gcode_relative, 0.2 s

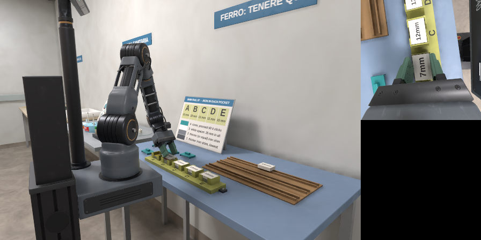R 324 100 62, 7 -64 -77, -99 -11 0, 39. Base. Camera -182 -823 395, 52 84 -17, 85 -53 -2

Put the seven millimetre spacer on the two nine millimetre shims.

G91 G1 X-0.1 Y0.0 Z-5.2 A0.0 B0.0 C0.0 S27.8
